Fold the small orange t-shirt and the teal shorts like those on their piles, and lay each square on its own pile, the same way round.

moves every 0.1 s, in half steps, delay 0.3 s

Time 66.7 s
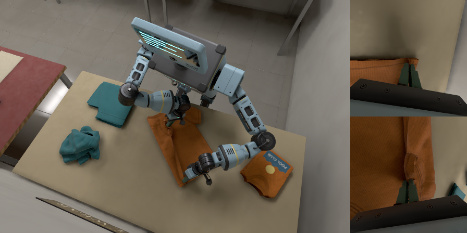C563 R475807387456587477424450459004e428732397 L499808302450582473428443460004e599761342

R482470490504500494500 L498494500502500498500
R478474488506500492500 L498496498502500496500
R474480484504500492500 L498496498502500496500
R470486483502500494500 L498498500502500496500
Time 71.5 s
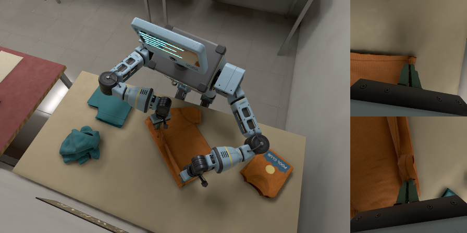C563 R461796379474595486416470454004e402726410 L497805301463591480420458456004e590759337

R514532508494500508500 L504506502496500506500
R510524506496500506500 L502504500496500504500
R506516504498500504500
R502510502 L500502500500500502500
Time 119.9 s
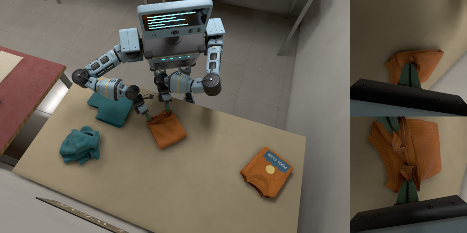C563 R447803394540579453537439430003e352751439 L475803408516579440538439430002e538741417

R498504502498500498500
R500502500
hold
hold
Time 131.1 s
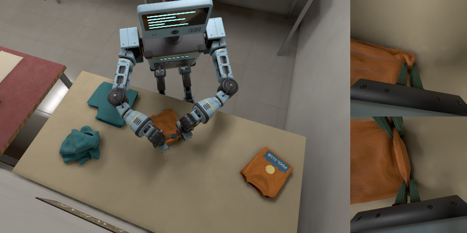C563 R468811356508598516547510412008e410751401 L495810369483598502547510412009e562756419

hold
hold
hold
hold
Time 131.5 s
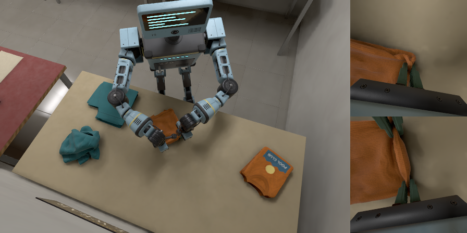C563 R468811356508598516547510412008e410751401 L495810369483598502547510412009e562756419

hold
hold
hold
hold
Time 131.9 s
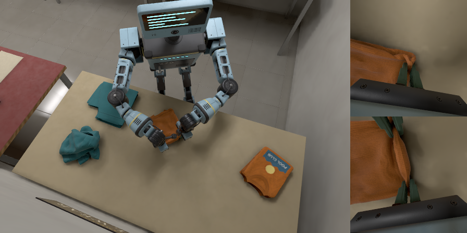C563 R468811356508598516547510412008e410751401 L495810369483598502547510412009e562756419

hold
hold
hold
hold
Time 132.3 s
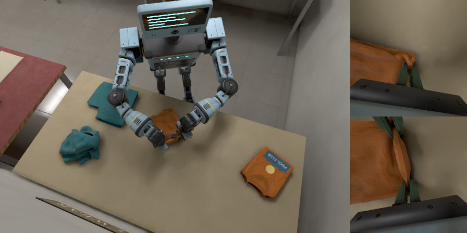C563 R468811356508598516547510412008e410751401 L495810369483598502547510412009e562756419

hold
hold
hold
hold
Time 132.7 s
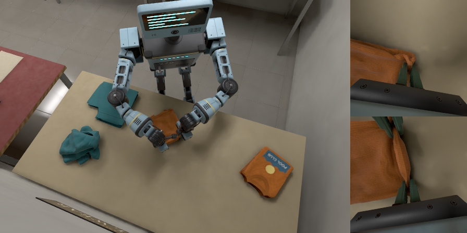C563 R468811356508598516547510412008e409751401 L495810369483598502547510412009e562756419

hold
hold
hold
hold
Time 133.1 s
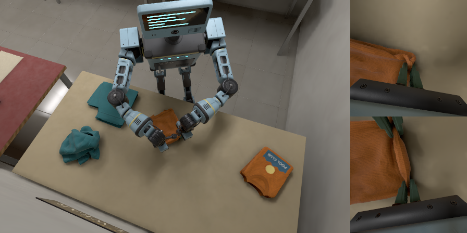C563 R468811356508598516547510412008e409751401 L495810369483598502547510412009e562756419

hold
hold
hold
hold
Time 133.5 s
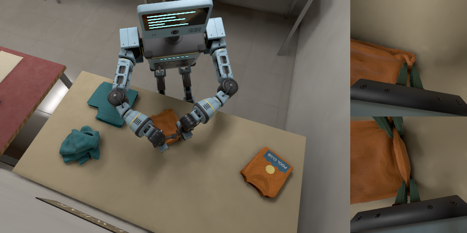C563 R468811356508598516547510412008e409751401 L495810369483598502547510412009e562756419

hold
hold
hold
hold
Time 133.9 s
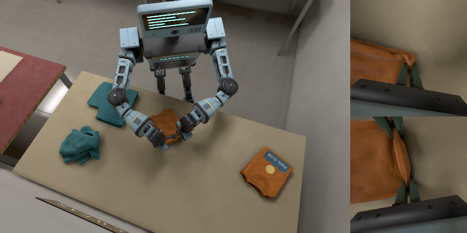C563 R468811356508598516547510412008e409751401 L495810369483598502547510412009e562756419

hold
R500496496 L504500500
R498482496498500500500 L504486500500500496500
R496464498492500496500 L502468502496500494500
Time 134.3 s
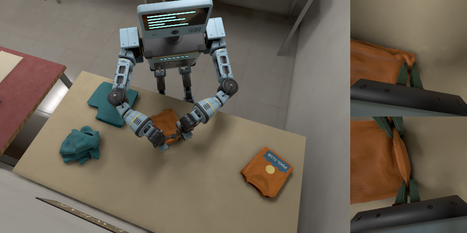C563 R468811356508598516547510412008e409751401 L495810369483598502547510412009e562756419

R494446502490500494500 L498450506492500494500
R494438508490500494500 L496442510490500494500
R494440510490500496500 L496442512490500494500
R492442510492500496500 L496442512492500494500
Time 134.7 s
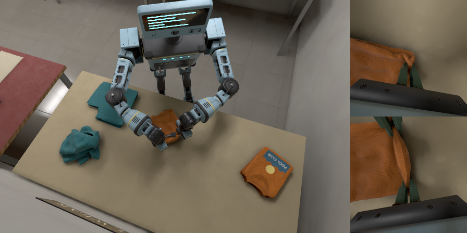C563 R468805355509599512547506412007e407749401 L495805370485599500547507412008e563754419

R492442510492500496500 L494442512494500496500
R492442512492500496500 L492442514492500494500e502462498
R492442514490500494500 L494442514490500494500e502460498
R490442514490500494500 L492442514490502494500e498462498
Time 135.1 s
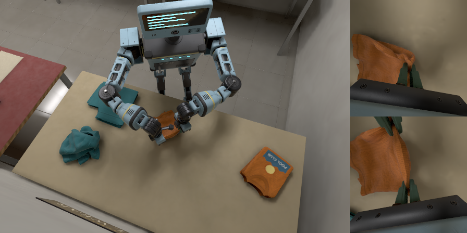C563 R466792358513599505547499412007e400743402 L494792372489599492547499412008e564748418

R490444514490500494500 L492444516492500494500e494464498
R492444514490500494500 L492444516492500494500
R492442512490500494500 L494442514490500494500
R492442512490500496500 L494442512490500494500
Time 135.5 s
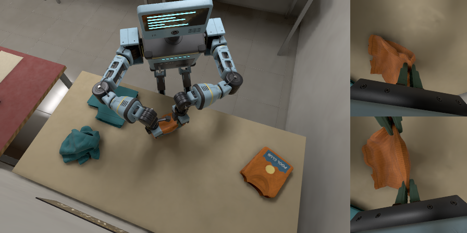C563 R465779361517599498547490412007e393738404 L492779375493599485547490412008e564739418

R494440510490500496500 L496442510490500494500
R496440506490500494500 L496440508490500492500
R496440504488500492500 L498440506488500492500
R496440504488500494500 L498440504488500492500e490446508
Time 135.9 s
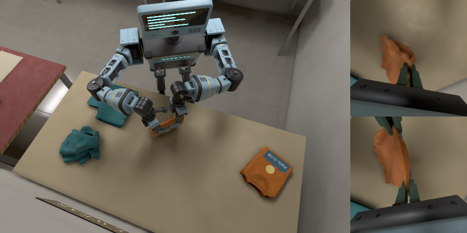C563 R463766364521597490546481413007e388733406 L491766378497597478546482413008e563732418

R498440504488500494500e488470510 L498440504488500494500e494430514
R498444504488500494500 L500444504488500494500e494440514
R498450502490500494500 L500450502490500494500
R498464500492500496500 L500464502492500494500
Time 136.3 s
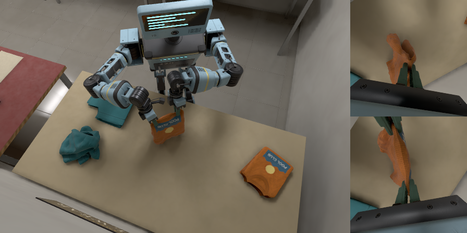C563 R463753365525595482545472415007e385728408 L490753379502595469545471415008e561722419

R498474498494500496500 L500474500494500496500
R500488500 L500488500
hold
hold
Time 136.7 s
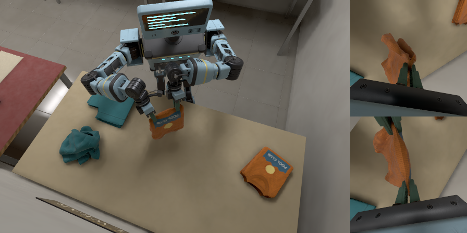C563 R462743365529592475544464418007e383723410 L490743380505592462544463418008e559712421

hold
hold
hold
hold
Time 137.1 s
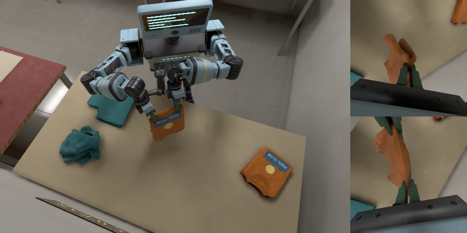C563 R462742365530592474544463418007e383723410 L490742379506592461544463418008e559711422

hold
hold
hold
hold
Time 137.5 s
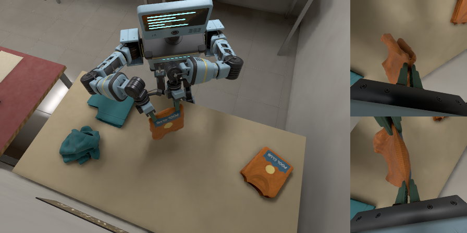C563 R462742365530592474544463418007e383723410 L490742380506592461544463418008e559711422

hold
hold
hold
hold
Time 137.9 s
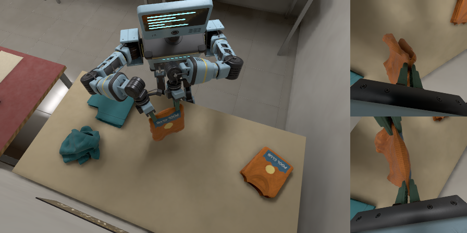C563 R462742365530592474544463418007e383723410 L490742380506592461544463418008e559711422

hold
hold
hold
hold
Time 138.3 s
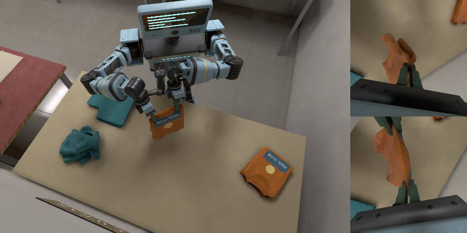C563 R462742365530592474544463418007e383723410 L490742380506592461544463418008e559711422

hold
hold
hold
hold
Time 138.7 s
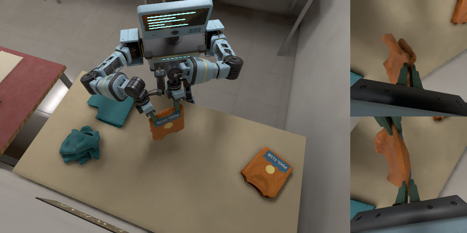C563 R462742365530592474544463418007e383723410 L490742380506592461544463418008e559711422

hold
B501501500
B501503499
B502505498
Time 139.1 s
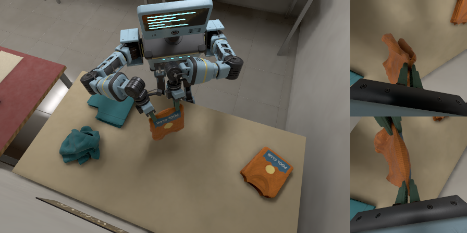C563 R462742365530592474544463418007e383723410 L490742380506592461544463418008e559711422

B503507497
B504510496
B504512496
B505514495
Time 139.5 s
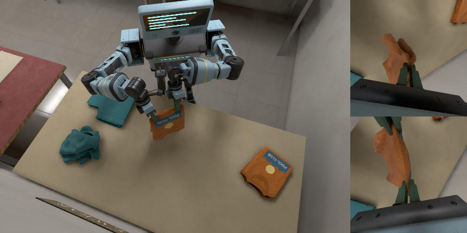C563 R463742365530592474543463418007e384723410 L491742379506592461544463418008e560711421

B506516494
B507518493
B508519493
B509521492
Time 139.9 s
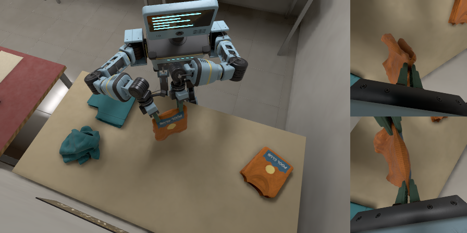C563 R467742364529592474542463417007e388723410 L495742378505592461542463417008e564711419

B509523491
L502500500 B509525490
B510527490
B511529489
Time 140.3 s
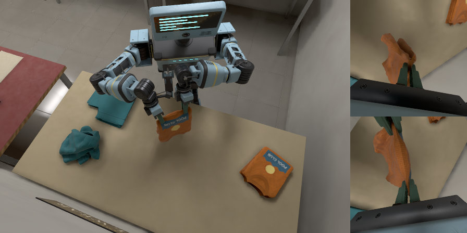C563 R473742362529592473540463416007e395723410 L501742375504592461540463416008e571711415

B512530489
B512531488
B513532488
B513534487
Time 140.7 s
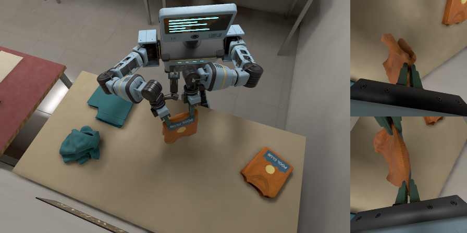C563 R481742359528592472537463415007e404723410 L510742371503592461538463415008e580711409

B514535487
B514536487
B514537486
B515537485
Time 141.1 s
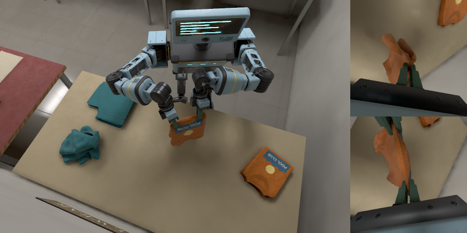C563 R490742355527592471534463414007e415723409 L520742367501592461534463414008e591711402

B515538486
B515538486
B515539485
B516539485
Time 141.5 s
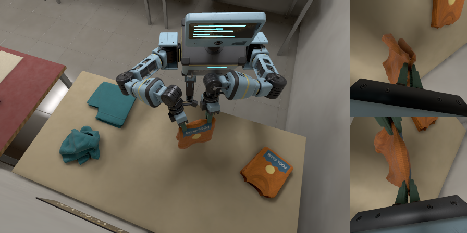C563 R501742351525592470530463412007e428723408 L531742361500592461530463412008e603711393

B516540485
B516540485
B515539485
B515539485
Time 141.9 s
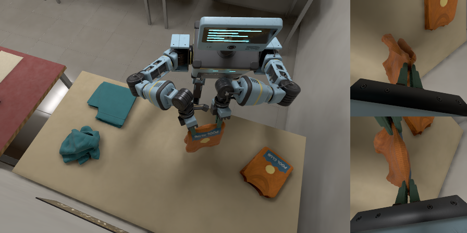C563 R512742346524592469526463411007e441723406 L542742354498592461527463411008e616711383

B515539485
B515539485
B515538486
B515537486
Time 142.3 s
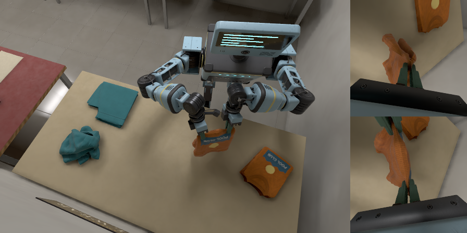C563 R522742340522592468522463410007e455723403 L553742347496592461522463410008e628711372

B515537486
B514536486
B513534487
B513533488
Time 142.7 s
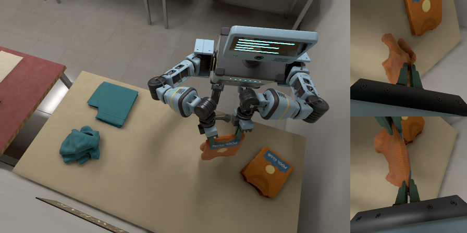C563 R532742334521592467518463409007e468723400 L563742340494592461518463409007e640711361

B513533488
B512531488
B512530489
B511528489
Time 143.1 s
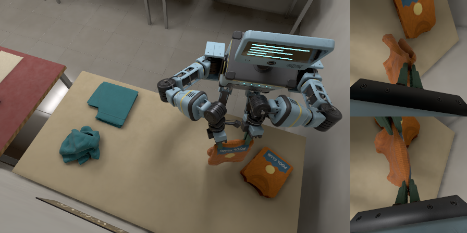C563 R541742328520592466514463408007e480723397 L572742333493592462515463408007e650711351

B510527490
B510525491
B509523491
B508521492
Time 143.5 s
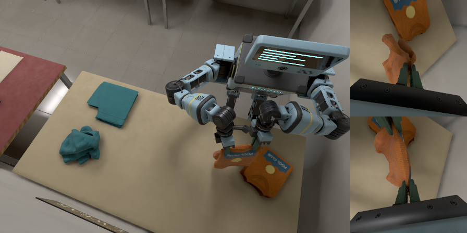C563 R549742322518592465511463408007e490723393 L580742326491592462511463408007e658711342

B508519493
B507518493
B506516494
B505514495
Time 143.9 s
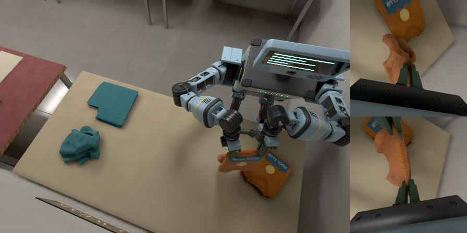C563 R554742318517592465509463408007e498723391 L585742321490592462509463408007e664711334

B504511496
B503509496
B503507497
B502505498
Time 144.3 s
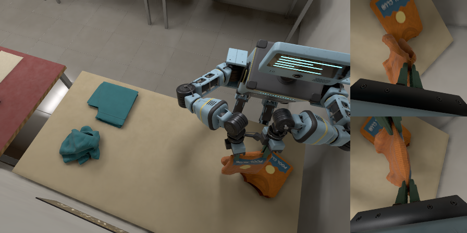C563 R558742315517592465507463407007e503723388 L589742317490592462507463407007e668711329

B501503499
hold
hold
hold
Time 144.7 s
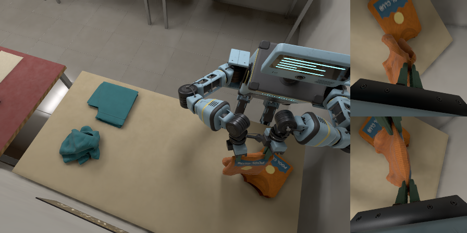C563 R559742314517592464507463407007e505723388 L590742316489592462507463407007e670711327

hold
hold
R500500500
hold
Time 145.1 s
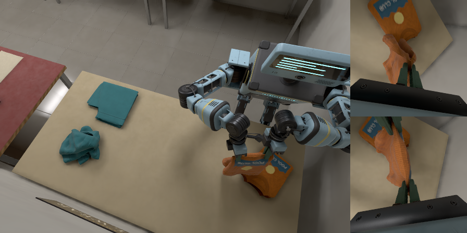C563 R559742314517592464507463407007e505723388 L590742316489592462507463407007e670711327

L500500500
hold
hold
R502500494500506500500 L504500490500506500500
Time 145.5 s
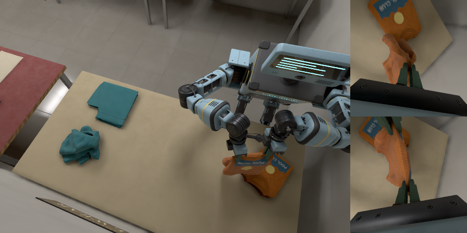C563 R559742314517592464506463407007e505723387 L590742316489592462507463407007e670711326

R506498488498512500500 L506498476498512500500
R510498482498518500500 L509498460498518500500
R512498478498522500500 L511498452498522500500
R512498474498524500500 L511500448498524502500
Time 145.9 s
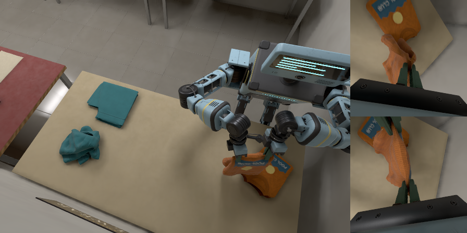C563 R560742313516592464504463407007e506723387 L591742315488592462504463407007e671711326

R512498474498526500500 L509500448498526502500
R512498474496526502500 L509498448498526500500
R514498474496526502500 L507498448498526500500
R516500474498526500500 L507498448498526502500
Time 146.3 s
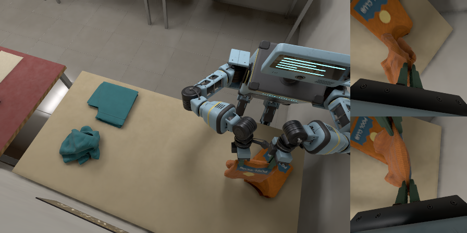C563 R562742309510591461491462408007e509721383 L593742305482591463491461408007e676714324

R516500474498526500500 L507500448496524502500
R516500474498524500500 L505500450496524500500e510506498
R516498474498524500500 L503500450498526500500e502506498
R516500474498526500500 L503498450500526502500e498504498
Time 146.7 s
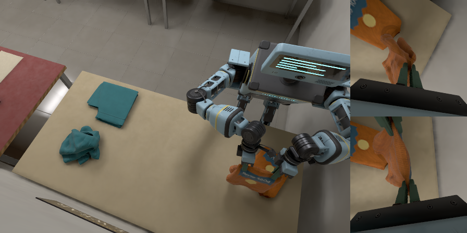C563 R565742302500591458471460413007e515719378 L595741292474591467471460413007e680717323

R518502472498526502500 L505500450500526502500
R520502472500526502500 L505500450498526500500
R520500474500524500500 L503502450498524500500
R518500476498522500500 L501502454498522502500
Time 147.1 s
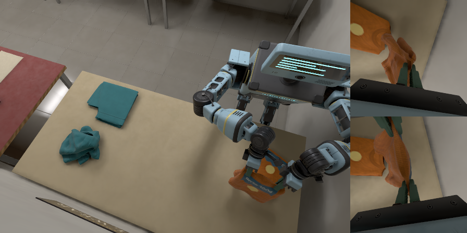C563 R569742296492590458455459421007e522717373 L595742281467590472455459420007e681719322

R516500478498520500500 L501502460498522502500
R512500482498516500500 L501500470498516500500
R508500488500512500500 L502500480498510500500
R504500496500506500500
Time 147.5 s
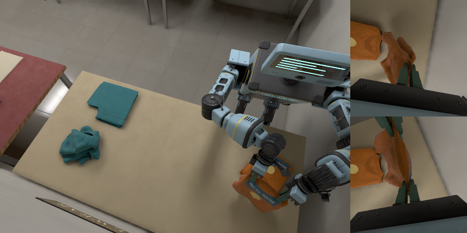C563 R573742290484590459442458430007e531715368 L596742270462590478442458430007e678720322

L500500498
hold
hold
hold
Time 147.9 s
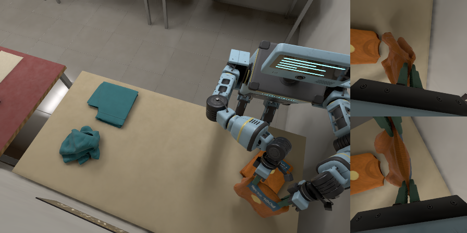C563 R574742288481590460437458434007e536714366 L597742267461590480438458434007e675720323

hold
L500500500500502500500
hold
hold
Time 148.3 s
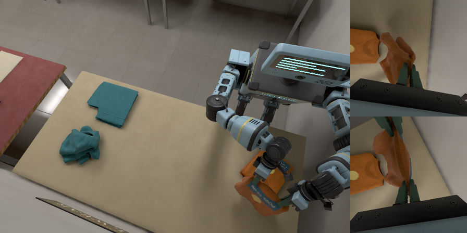C563 R574742288481590460437458434007e536714366 L597742267461590479438458434007e675720323

hold
hold
hold
hold
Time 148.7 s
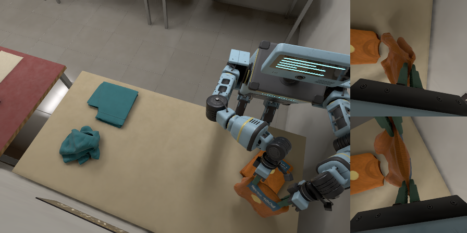C563 R574742288481590460437458434007e536714366 L597742267461590480437458435007e674720323

hold
hold
hold
hold
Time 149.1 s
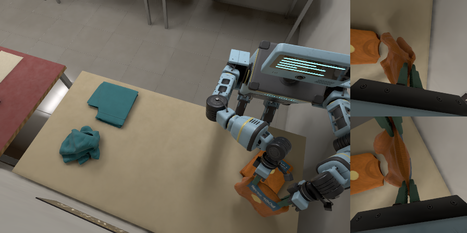C563 R574742288481590460437458434007e536714366 L596742267461590480437458435007e674720323

hold
hold
hold
hold
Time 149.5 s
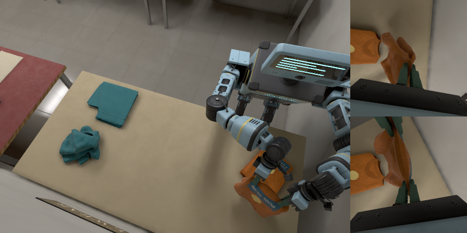C563 R574742288481590460437458434007e536714366 L596742267461590480437458435007e674720323

hold
hold
hold
hold
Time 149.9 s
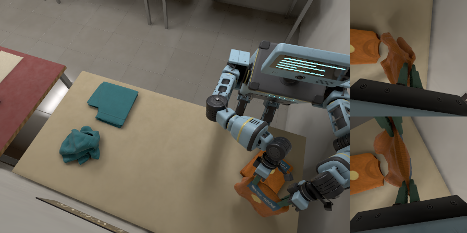C563 R574742288481590460437458434007e536714366 L596742267461590480437458435007e674720323

hold
hold
hold
hold
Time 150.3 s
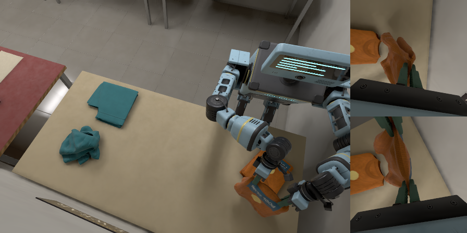C563 R574742288481590460437458434007e536714366 L596742267461590480437458435007e674720323

hold
hold
hold
hold
